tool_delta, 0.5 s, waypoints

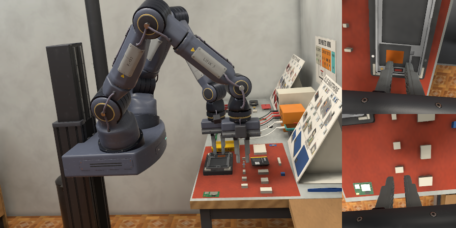R 178 415 1155, 0 100 0, 99 0 -17, 16. L 133 473 1423, 0 100 1, -99 0 16, 19. Base. Camera 1286, -2 22 98, 100 10 0

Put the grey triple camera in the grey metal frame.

R500500500500500500500 L457506465500501500500 B500500500
